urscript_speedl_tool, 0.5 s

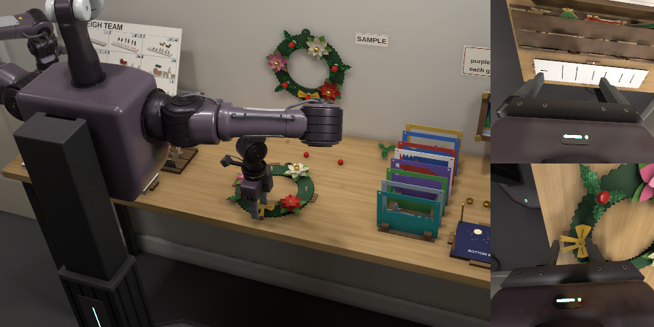R -95 1213 1389, 0 100 0, 39 0 92, 51. L -699 1033 1758, 0 100 0, 92 0 -39, 110. Base. Camera 1242, -7 60 80, 99 11 0

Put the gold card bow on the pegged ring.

speedl(in_tool([-0.001, -0.001, 0.016, 0.00, 0.00, 0.00]), a=5) # right
rq_move(103) # right
speedl(in_tool([0.000, 0.000, 0.000, 0.00, 0.00, 0.00]), a=5) # left
rq_move(0) # left
set_base([0.000, 0.000, 0.000])
